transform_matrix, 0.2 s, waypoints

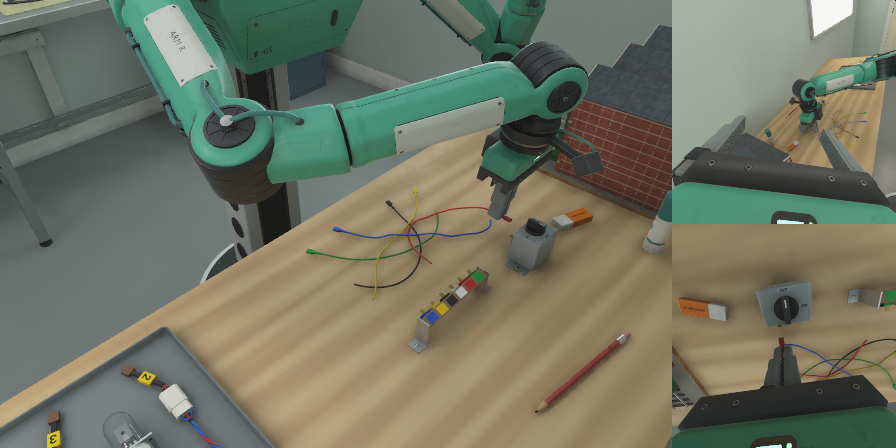R 604 10 906, -12 0 -99, 10 -100 -1, 3. L 492 252 1203, 68 -68 -28, -72 -55 -42, 110. Camera 929 -536 1377, -61 46 -64, 62 78 -3
right matrix: 0.988 0.097 -0.120 0.604 0.097 -0.995 -0.005 0.010 -0.120 -0.007 -0.993 0.906; gripper: 0.003
left matrix: -0.130 -0.723 0.678 0.492 -0.489 -0.549 -0.678 0.252 0.863 -0.420 -0.282 1.203; gripper: 0.110

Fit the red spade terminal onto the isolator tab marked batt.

right matrix: 0.984 0.092 -0.155 0.612 0.094 -0.996 0.004 0.009 -0.154 -0.018 -0.988 0.903; gripper: 0.000
left matrix: -0.131 -0.723 0.679 0.492 -0.490 -0.548 -0.678 0.252 0.862 -0.421 -0.282 1.203
